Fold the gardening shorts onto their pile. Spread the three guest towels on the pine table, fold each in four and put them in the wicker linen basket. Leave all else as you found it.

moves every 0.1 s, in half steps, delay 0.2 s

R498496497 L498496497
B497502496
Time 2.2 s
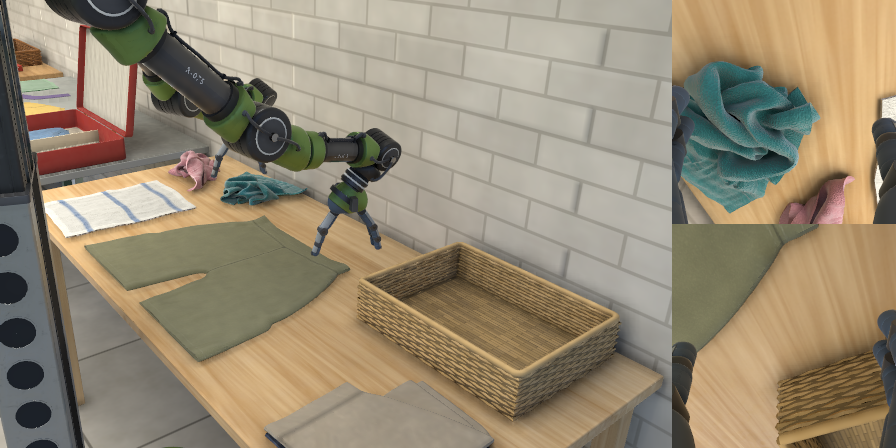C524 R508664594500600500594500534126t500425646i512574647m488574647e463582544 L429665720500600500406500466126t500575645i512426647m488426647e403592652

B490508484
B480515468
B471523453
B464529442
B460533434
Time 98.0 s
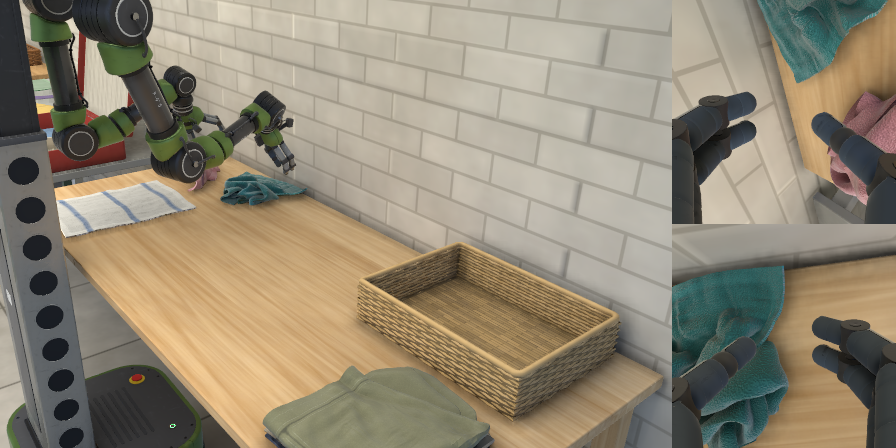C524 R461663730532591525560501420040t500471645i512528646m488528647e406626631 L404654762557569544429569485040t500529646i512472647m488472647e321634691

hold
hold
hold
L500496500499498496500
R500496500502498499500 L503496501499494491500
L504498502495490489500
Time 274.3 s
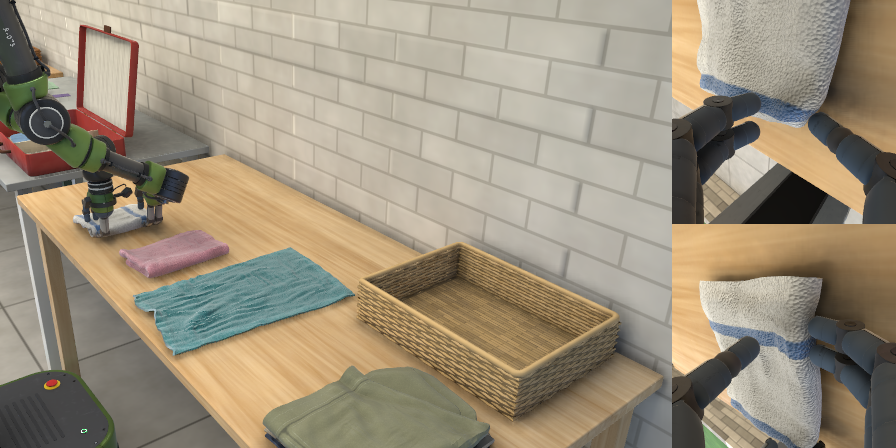C524 R368682678463581546550559437035t500474645i512525647m488526647e340595604 L341682656463581546551559437034t500526646i512475646m488475646e278593670

R509464485488500489500 L509464485489500490500
R505460489485500488500 L505460489485500488500
R499456496484500487500 L501456494481500486500
R497454499480500484500 L498454501480500484500
R496454501480500484500 L497456502480500484500
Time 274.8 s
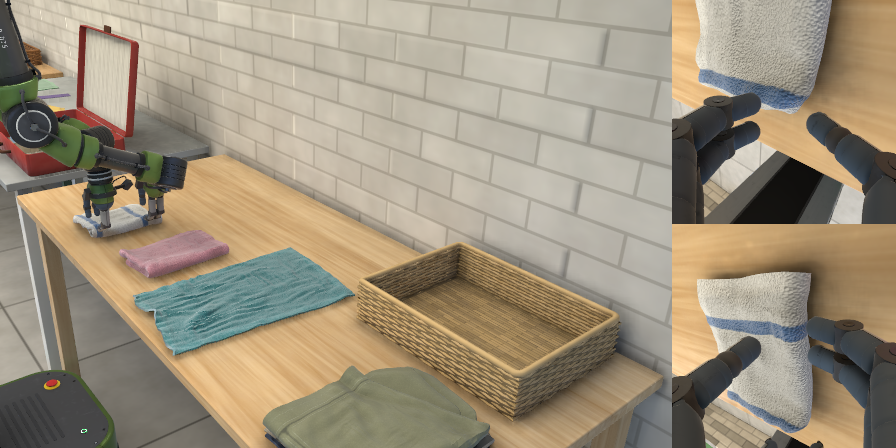C524 R371676674469587539554550432033t500474645i512524647m488525646e332596599 L344676653468587539554550433033t500525646i512475646m488475646e273594673

R497466502 L497468502
R498480501494502494500 L497482499494500494500
hold
hold
hold
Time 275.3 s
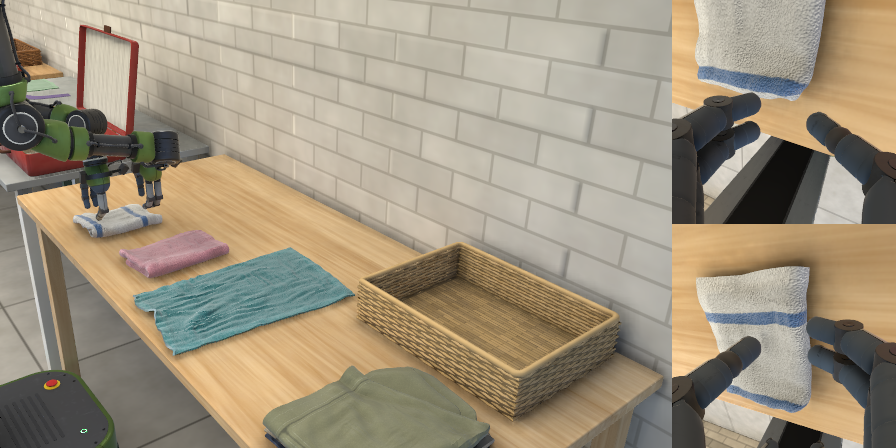C524 R371669674476593529558538428033t500474645i512524647m488525646e328596597 L343669653476592529558538428033t500525646i512475646m488475646e266595676

hold
hold
hold
R496498501
R496498501 L498498501
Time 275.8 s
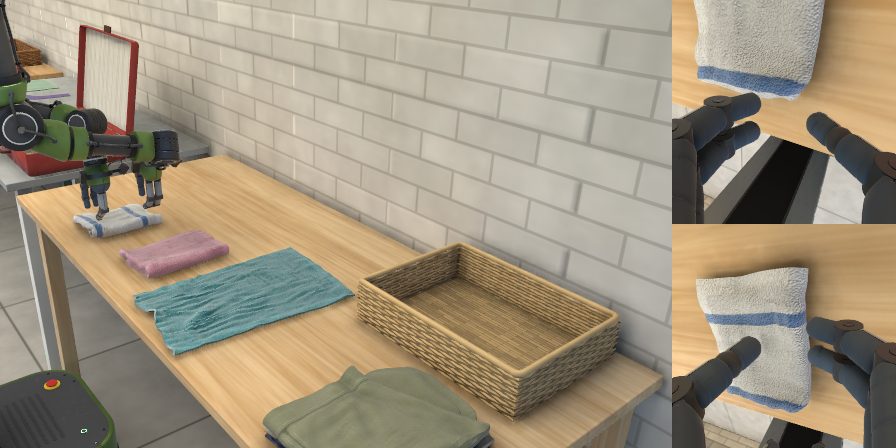C524 R371669674476593530557538427033t500474645i512524647m488525646e328596597 L344669653476592530558538428033t500525646i512475646m488475646e266595676

hold
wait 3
B500497500
B500491500
B500485500
R499498496500498500500 B500479500
